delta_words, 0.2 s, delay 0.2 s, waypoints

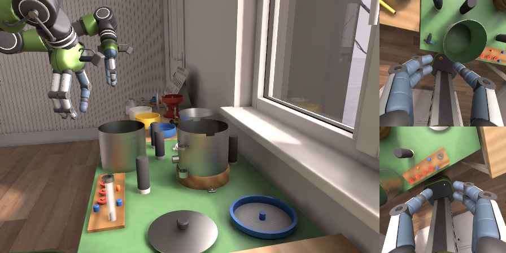R -266 148 629, 0 100 0, -19 0 -98, 40, tips 0 -29 145, 12 28 147, -12 28 147. L -297 146 1068, 0 100 0, 32 0 -95, 40, tips 0 29 145, 12 -28 146, -12 -28 146. Base. Camera 452, 0 29 96, 100 1 0

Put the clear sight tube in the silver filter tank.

R tipaway 0 open 1t500500500i500500500m500500500 L right 2 tipaway 0 open 1t500501501i500500501m500500501 B588443550
